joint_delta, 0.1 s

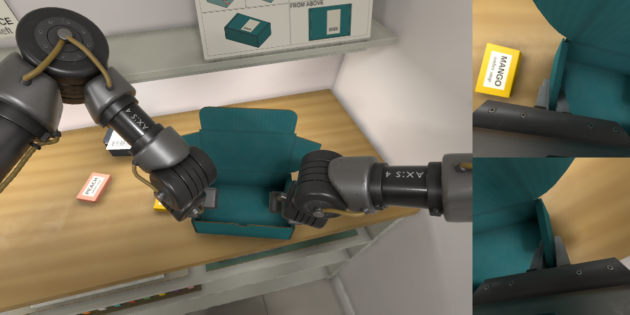R joints 102 10 -124 107 -50 -25 -14, 557 -64 885, 45 14 -88, 30 -96 0, 16. L joints 104 7 -127 123 -70 -27 41, 486 154 884, 43 13 -89, 30 -96 0, 9. Torso joints 725. Base. Camera 226 -60 1471, 57 24 -79, 37 -93 -2

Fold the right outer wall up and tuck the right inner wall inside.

R506508503521494487515500 L504494502503496499503497 T499 B500500500
